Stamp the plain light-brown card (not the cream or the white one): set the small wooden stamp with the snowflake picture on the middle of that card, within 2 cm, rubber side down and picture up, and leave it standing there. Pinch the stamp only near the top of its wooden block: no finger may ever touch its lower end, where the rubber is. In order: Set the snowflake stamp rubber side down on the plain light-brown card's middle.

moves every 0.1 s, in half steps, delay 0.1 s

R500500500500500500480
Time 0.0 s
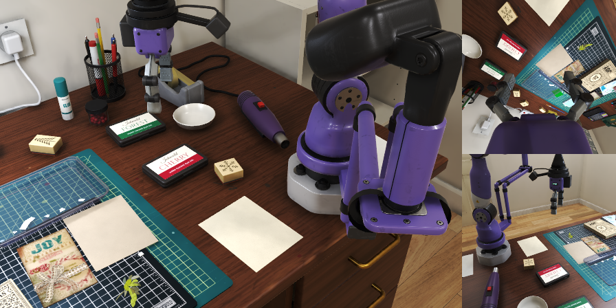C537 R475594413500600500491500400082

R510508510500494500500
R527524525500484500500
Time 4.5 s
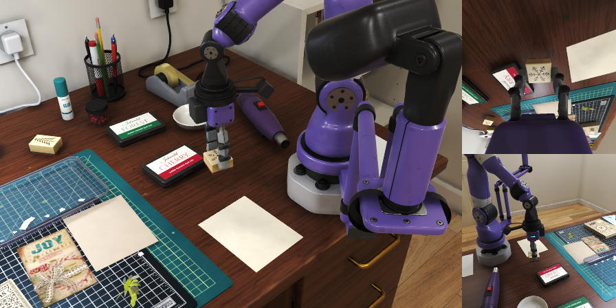C537 R493633429500600500541500409041

R418500440
R418500440
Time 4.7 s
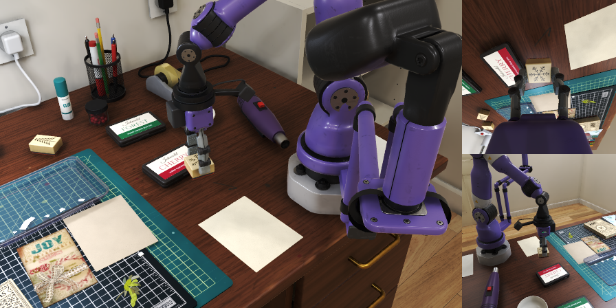C537 R484632423501600501541500409041

R418500440
R418500440
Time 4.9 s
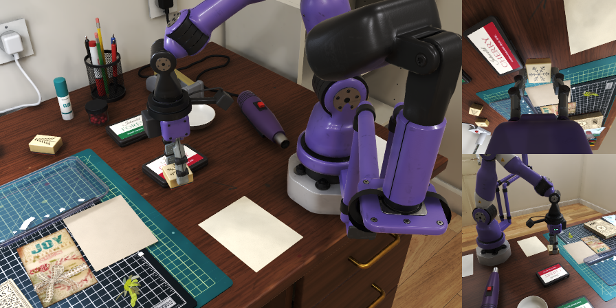C537 R475632417501600501541500409041

R418502440
R420506442
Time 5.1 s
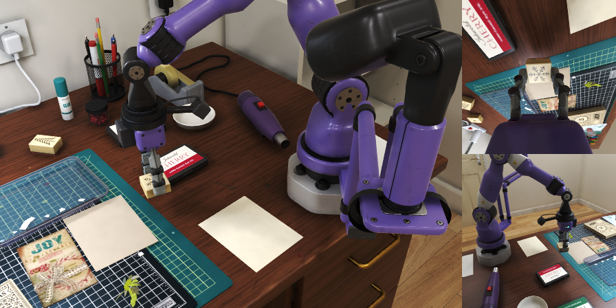C537 R466632410501600501541500409041

R433516452
R449524463
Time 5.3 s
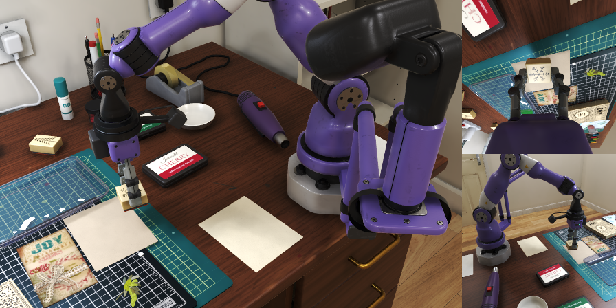C537 R457633404501600501541500409041

R469526477
R486524488
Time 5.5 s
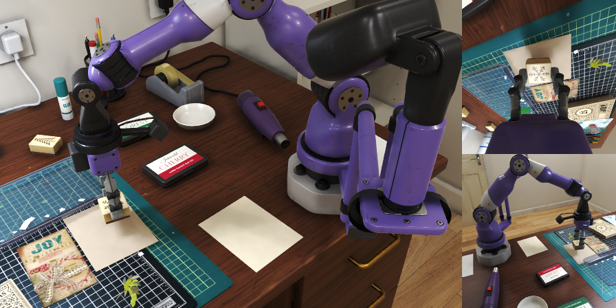C537 R452635400501600501541500409041

R494514494
R498506498
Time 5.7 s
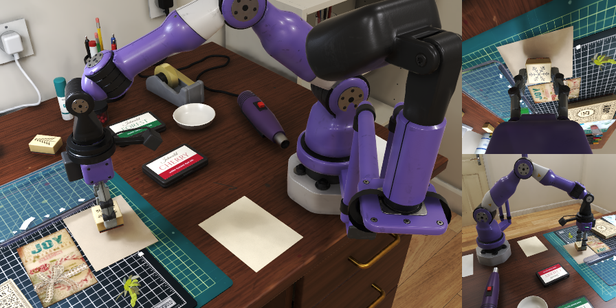C537 R450638398501600500541500409041

hold
hold
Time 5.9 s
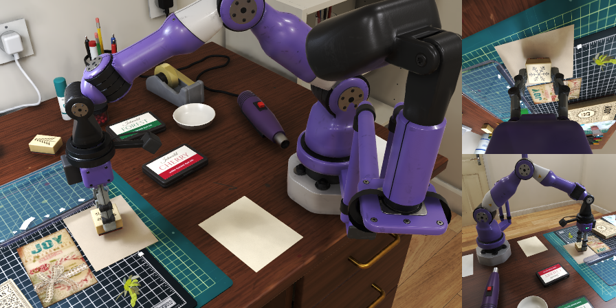C537 R450639398500600500541500409041

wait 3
R500508500
R500514500
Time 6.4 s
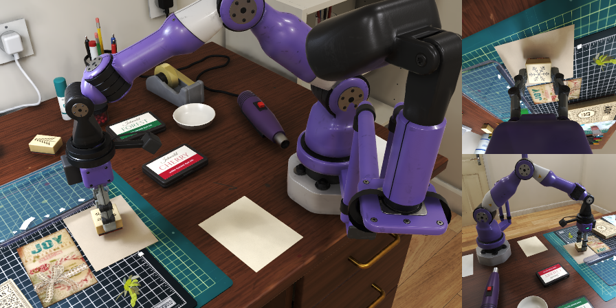C537 R450639398500600500541500409041

R500512502
R500508502
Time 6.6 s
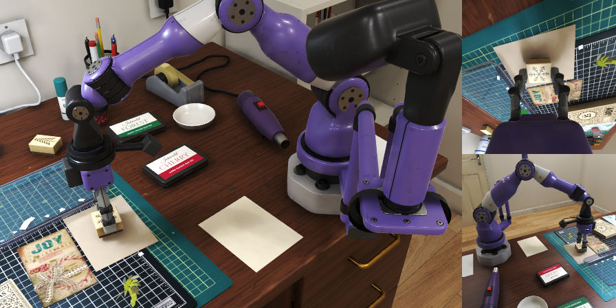C537 R449640398500600500541500409041

hold
hold
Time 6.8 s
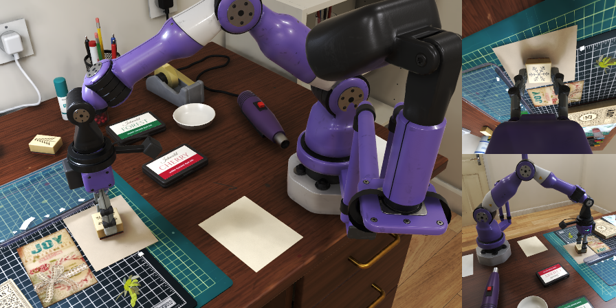C537 R450641398500600500541500409041

hold
R500500500500500500515
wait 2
